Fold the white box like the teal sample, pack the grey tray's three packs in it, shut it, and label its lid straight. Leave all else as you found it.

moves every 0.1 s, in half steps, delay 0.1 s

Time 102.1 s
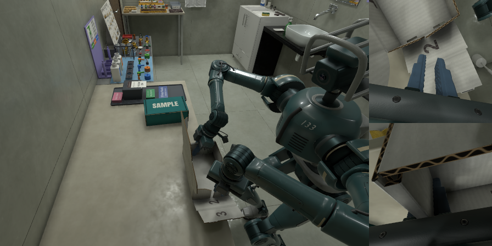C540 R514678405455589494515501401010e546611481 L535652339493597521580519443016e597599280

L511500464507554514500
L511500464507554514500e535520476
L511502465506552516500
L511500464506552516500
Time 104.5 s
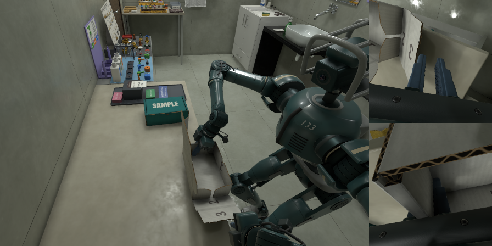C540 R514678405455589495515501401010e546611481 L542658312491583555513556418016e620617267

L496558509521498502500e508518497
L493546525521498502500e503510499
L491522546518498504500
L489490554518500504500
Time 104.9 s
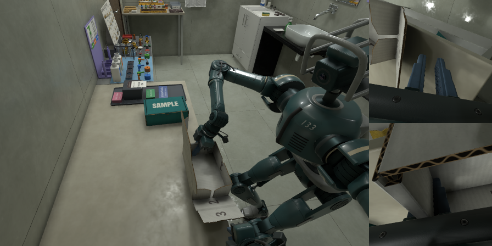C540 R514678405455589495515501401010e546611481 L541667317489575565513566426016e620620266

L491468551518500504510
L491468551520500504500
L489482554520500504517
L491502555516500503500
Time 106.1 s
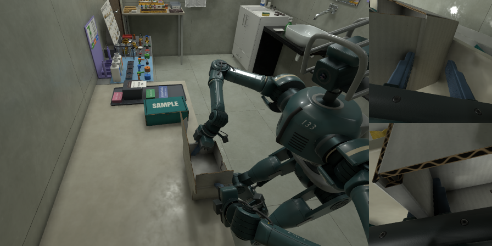C540 R514678405455589494514501401010e546611481 L534662349488569571512572432048e603615272

L485498544447500492500e424424559
L485508535443500491500e422420573
L483516523440498492500e425428583
L484522511443498495500e435438585
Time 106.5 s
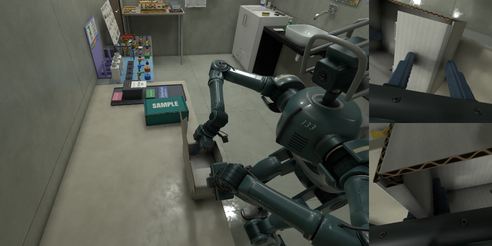C540 R514678405455589495514501401009e546611481 L531662357493591540515541410050e587600286

L482530505447498501491
L474540500455496518500
L466546494464496537487
L459542495477498549500
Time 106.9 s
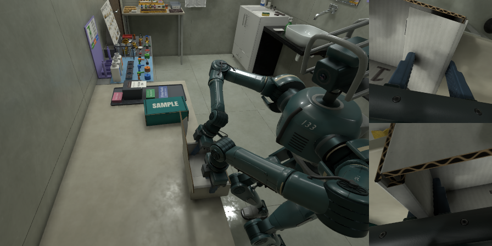C540 R514678406455589496513502401010e546611481 L528668356487599503517505402042e580590300

L459536495487500551495e493498512
L467526496493500541500e492508503
L476520500497500527490e492516499
L486510498496500514500e493518497
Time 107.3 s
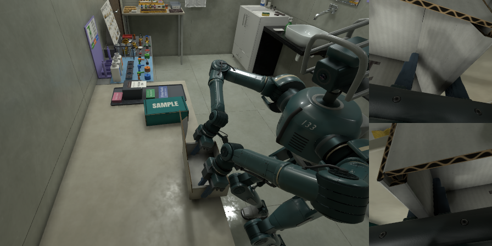C540 R514678406455589496513502401010e546611481 L521674353457590492517499401035e579590301

R501504492 L494508499498498504490e496510500
L495506496497496501490
L496502494497498501490
L498502490496496500490
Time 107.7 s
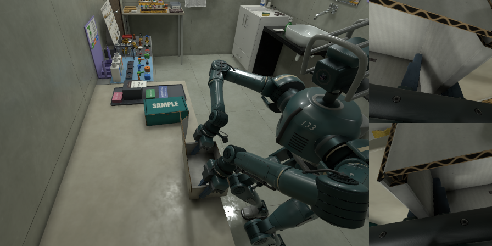C540 R514678406455589496513502401010e546611481 L520674353454588492517500401026e580592299

L498502490492494499490
L498502490492494499490
hold
hold
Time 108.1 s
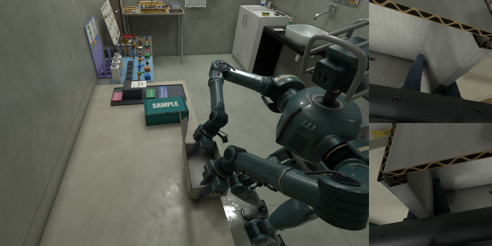C540 R514678406455589496513502401009e546611481 L520674352453588492517500401021e580591299

hold
hold
L498504490490494498504
L499506487488494497500
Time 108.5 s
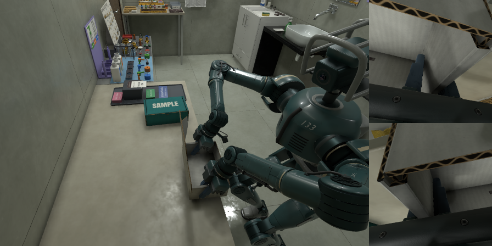C540 R514678406455589496513502401009e546611481 L520674351454588491517499402021e580591299

L499514487
L498524488e484516506
L500532489e481528503
R502504494499498502496 L502542490e482532501
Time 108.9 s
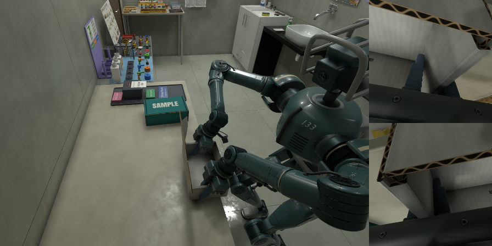C540 R514678405455589496513502401009e546611480 L520675351453588490517498402021e579593298

R502504494499498502508 L505548489493494497504
L507548490
L507544490
L508548491
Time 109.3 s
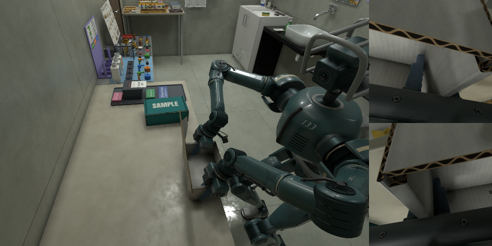C540 R514678405455589496513502401009e546611480 L521677351454588491518499402020e579596297

L507546490492496499504
L507546490
hold
hold
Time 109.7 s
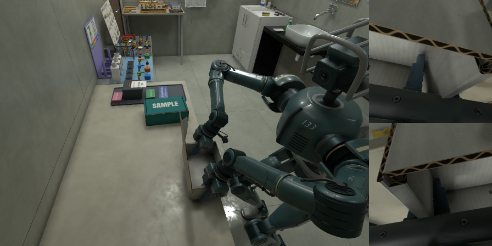C540 R514678405455589496513502401009e546611480 L521677351455589491517499402019e578596297

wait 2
L500514491490494502490
L494490493
L492482492
L492482492
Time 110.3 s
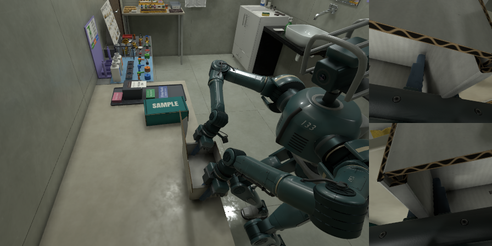C540 R514677405454589494514501401010e546611481 L521675351455589490518498402018e579595298

hold
R503506499504500500500
L497508497
R503506499504500500506 L497518497495498502500
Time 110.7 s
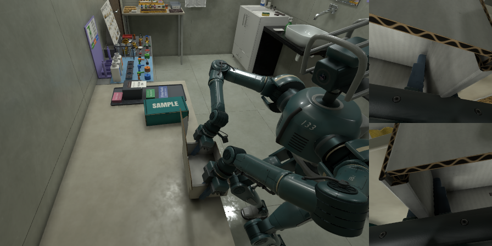C540 R514677405454589495514501401010e546611481 L521675350455589490518498402017e579595298

L500524496
L502526496
L502526496
L504534495
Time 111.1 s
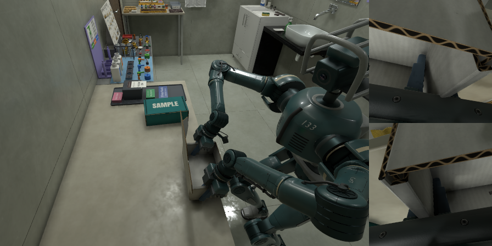C540 R514677405455589496513502401010e546611480 L521677350455589491517499402017e579596297

L506540496
L506544496
L506544496
hold
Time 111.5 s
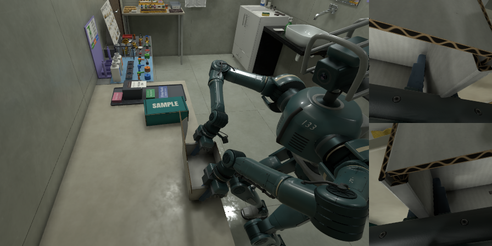C540 R514678405455589496513502401010e546611480 L521677350456589492517499401017e579597297

hold
L504548491
L503552488
L504552486
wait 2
L501524492489500504500
L500502496489504504500e497488512
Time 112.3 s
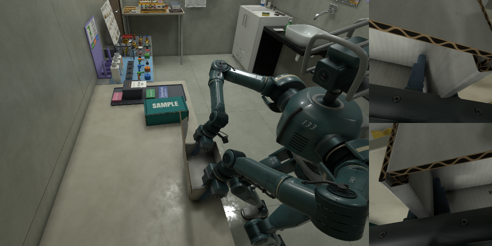C540 R514678405455589496513502401010e546611480 L521677350456589492517499401017e579597297

L500492496
L499488493492502503500
L497492488
L497496486495500502493
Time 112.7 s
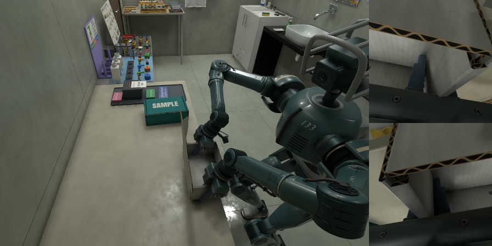C540 R514677405454589495513501401010e546611481 L521676350455589491514497401011e580595296

L497496486
L497496486
L497498486495498502497
L497500488495496502497
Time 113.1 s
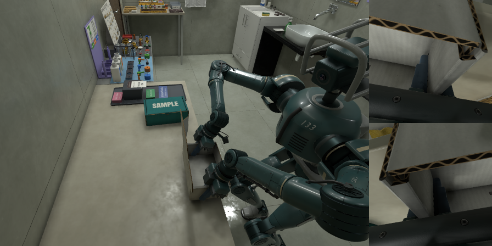C540 R514677404454589494514501401010e546611480 L521675349455589491513497401009e581594296

hold
hold
L498508490
L497516492
R499506506 L500522496
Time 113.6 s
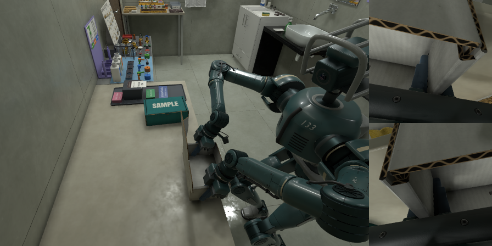C540 R514677404454589495514502401010e546611480 L521676349454589492513498401010e581595295

L500524496
L502532494493496501500
L505538493493496501504
L507542494
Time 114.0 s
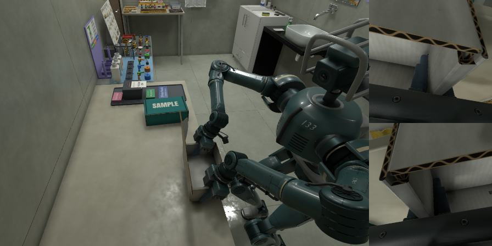C540 R514678404455589495514502401010e546611480 L521677349454589492513498401010e580596295

L509546493
hold
hold
hold
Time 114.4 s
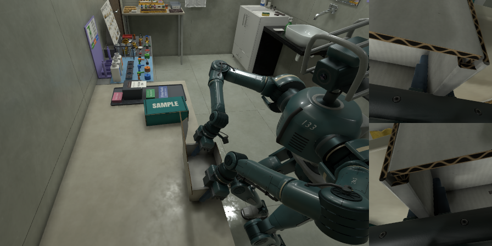C540 R514678404455589495514502401010e546611480 L521677349454589492513498401010e580596295

R497492503500500500500 L507530494494496499507
R490480502500498500500 L504516495496498500500
R470476509500490500500 L500498500
R450482515498484499500 L491482505497496503500
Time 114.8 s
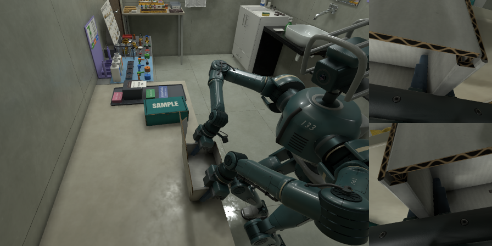C540 R512675405455589495517503401010e546610480 L522677350455589492514499401011e580596295

R433492523496480498500 L480482515497488501507
R426496531498478499500 L474492526497480501500
R420500533500476500500 L466500538499472502500e460496563
R420500533500476500500 L463502545499468502500e457498575
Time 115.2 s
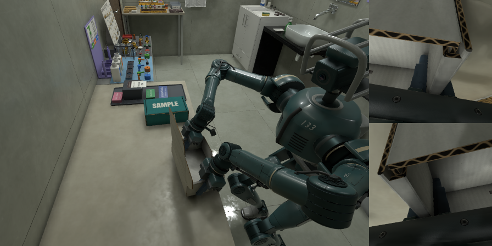C540 R495675410458589486535502406009e548612485 L515674357456589484530498405011e574595305

R422500529500476500500 L462502551500466500507
R425500526500476500500 L464502552500466500500
R432500521499476502500 L469502546500472500507
R442500514497478501500 L475506537499478502500
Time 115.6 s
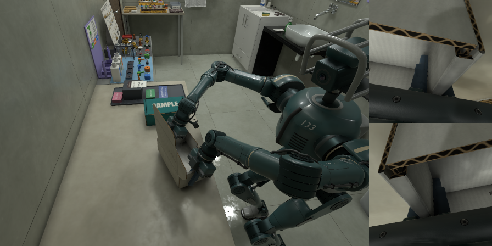C540 R482675415461590480549502413009e548616486 L509674366460589476549498413010e566597320

R463508506497486501500 L486514522498486499507
R484518502500494500519 L493520510498494499518
R494512498 L499516502
hold
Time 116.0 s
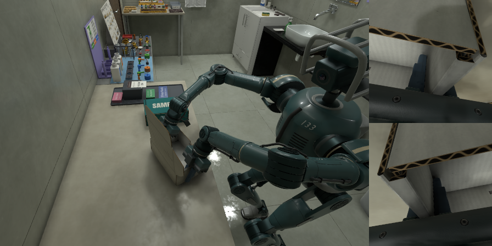C540 R476678416462590477555502416024e547619485 L506677369462589474554498416028e564599325

hold
hold
hold
R500484500e502486501 L500492500
R500462500e504474502 L500474500
